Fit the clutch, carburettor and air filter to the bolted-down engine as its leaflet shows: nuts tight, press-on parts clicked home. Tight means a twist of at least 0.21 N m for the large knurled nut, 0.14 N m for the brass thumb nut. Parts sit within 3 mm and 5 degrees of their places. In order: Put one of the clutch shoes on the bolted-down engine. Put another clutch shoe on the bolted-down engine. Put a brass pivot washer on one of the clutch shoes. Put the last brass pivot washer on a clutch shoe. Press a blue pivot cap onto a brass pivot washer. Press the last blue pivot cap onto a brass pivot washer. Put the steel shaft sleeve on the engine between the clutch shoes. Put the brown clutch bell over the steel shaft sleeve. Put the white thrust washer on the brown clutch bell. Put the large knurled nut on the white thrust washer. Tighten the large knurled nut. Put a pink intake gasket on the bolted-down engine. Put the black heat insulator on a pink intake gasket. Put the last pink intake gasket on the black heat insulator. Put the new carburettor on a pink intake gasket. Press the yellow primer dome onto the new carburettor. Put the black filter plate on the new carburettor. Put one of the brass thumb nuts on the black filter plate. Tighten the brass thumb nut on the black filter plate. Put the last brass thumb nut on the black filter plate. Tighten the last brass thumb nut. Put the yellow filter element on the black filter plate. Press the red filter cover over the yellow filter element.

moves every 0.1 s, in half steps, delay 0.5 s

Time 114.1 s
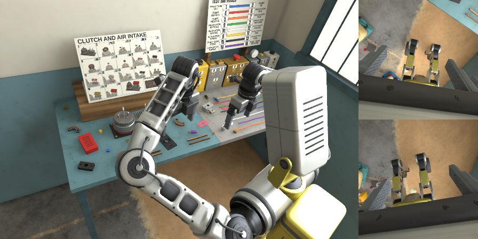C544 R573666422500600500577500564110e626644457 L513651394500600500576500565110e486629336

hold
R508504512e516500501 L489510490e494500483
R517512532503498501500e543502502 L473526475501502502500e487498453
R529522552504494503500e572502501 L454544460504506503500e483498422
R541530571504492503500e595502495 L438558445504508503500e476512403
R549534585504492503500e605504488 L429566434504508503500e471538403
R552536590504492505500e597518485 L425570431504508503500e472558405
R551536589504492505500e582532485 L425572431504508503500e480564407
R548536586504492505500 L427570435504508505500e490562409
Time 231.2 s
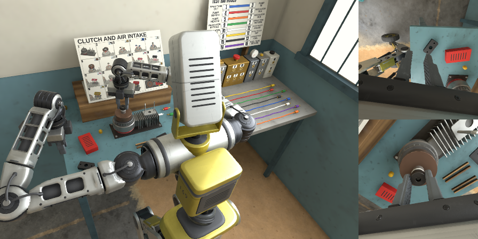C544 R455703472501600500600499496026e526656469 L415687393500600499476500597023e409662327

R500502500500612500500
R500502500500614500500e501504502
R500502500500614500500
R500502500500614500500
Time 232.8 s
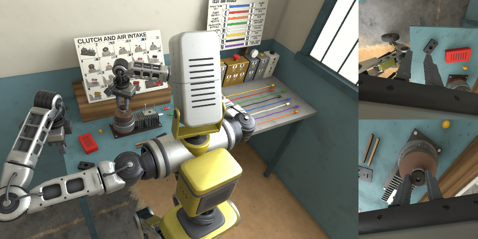C544 R455704472499600500409499542026e527655469 L415687393500600500476500597023e409662327

R500498500500410500500
R500498500500390500500
R500500500500386500500
R499500498500386500500
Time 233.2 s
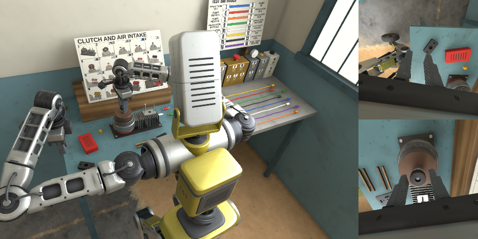C544 R455704472500600500449500586039e527656469 L415687393500600499476500597023e409662327

R500500500500386500500
R500500500499388503500
R500500500499388503500
R500500500500386500500
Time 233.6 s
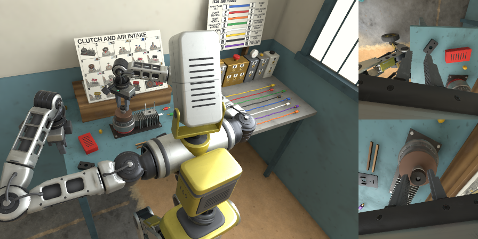C544 R455704472500600500407500537034e527656469 L415687393500600499476500597023e409662327

R500500500500386500500
R500500500500386500500
R500500500500388500500
R500500500500388500500
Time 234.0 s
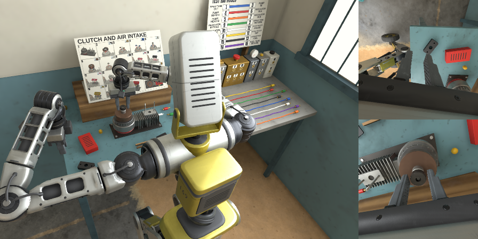C544 R455704472499600499411499454034e527656469 L415687393500600499476500597023e409662327

R500500500500386500500
R500502500500386500500
R500502500498388501500
R500500500498388501500
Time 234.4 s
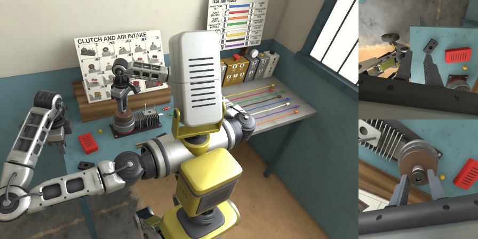C544 R455704472500600499478499403034e526657469 L415687393500600499476500597023e409662327

R501498502501386502500
R500500500501386502500
R500500500500388500500
R500500500500388500500
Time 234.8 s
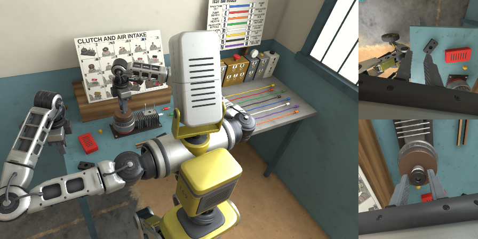C544 R455704472501600500550499414034e526657468 L415687393500600499476500597023e409662327

R500500500500394500500
R500500500500434500500
R500500500500476500500
hold
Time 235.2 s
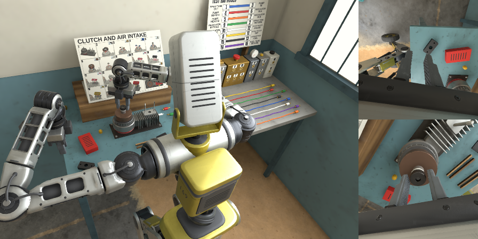C544 R455704472500600500598500482034e526657469 L415687393500600499476500597023e409662327

hold
R500500500500502500466
hold
hold
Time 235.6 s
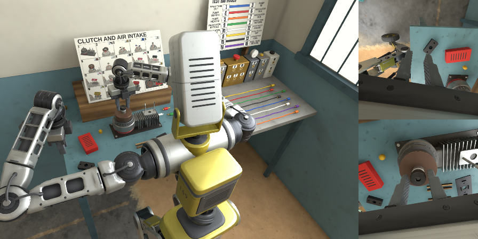C544 R455704472500600500586500551034e526657469 L415687393500600499476500597023e409662327

hold
R500500500500508500500
R500500500500548500500
R500500500501592497500
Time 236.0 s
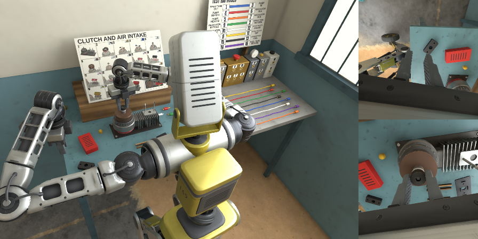C544 R455704472500600500586500551027e526657469 L415687393500600499476500597023e409662327

R500502500501610497500
R500502500500614500500
R500502500500614500500
R500502500500614500500
R500502500500614500500
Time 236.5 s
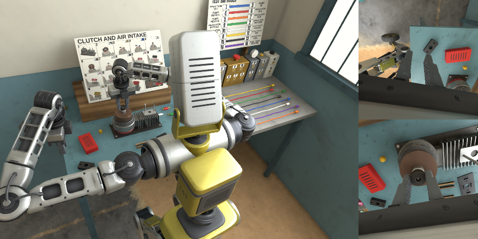C544 R455704472500600500593500537027e526657469 L415687393500600499476500597023e409662327

R500502500500614500500
R500502500500612500500
R500502500500612500500
R500502500500614500500e501504502
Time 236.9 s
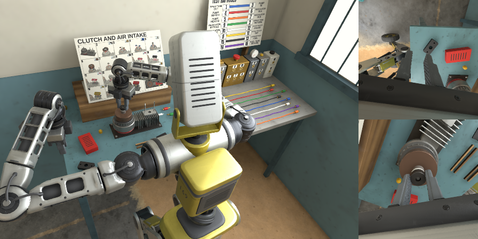C544 R455704472501600500589499455027e526657468 L415687393500600499476500597023e409662327

R500502500500614500500
R500502500499614498500
R500502500499614498500
R500502500502614499500
